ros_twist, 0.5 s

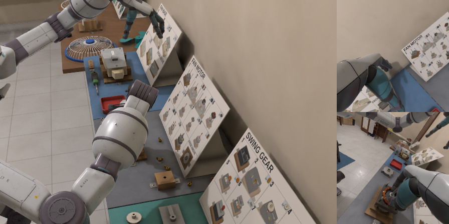R 642 22 105, -9 4 -100, -18 98 5, 7, tips 21 40 151, 24 80 154, 9 55 79. L 709 398 321, 0 0 -100, -100 0 0, 119, tips 22 14 152, 30 -130 154, 6 -130 154. Camera 737 -1276 1004, 3 84 -54, 100 -5 -2

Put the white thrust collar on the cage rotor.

right_twist: {linear: {x: 0.000, y: -0.001, z: 0.041}, angular: {x: 0.00, y: 0.00, z: 0.00}}
right_gripper: {position: 0.003}
right_thumb: {thumb_x: 0.000, thumb_y: 0.023, thumb_z: -0.004}
right_index: {index_x: 0.000, index_y: -0.011, index_z: -0.003}
right_middle: {middle_x: 0.000, middle_y: -0.003, middle_z: 0.015}
left_twist: {linear: {x: 0.001, y: -0.001, z: 0.000}, angular: {x: 0.00, y: 0.00, z: 0.00}}
left_gripper: {position: 0.119}
left_thumb: {thumb_x: 0.000, thumb_y: 0.000, thumb_z: 0.000}
left_index: {index_x: 0.000, index_y: 0.000, index_z: 0.000}
left_middle: {middle_x: 0.000, middle_y: 0.000, middle_z: 0.000}
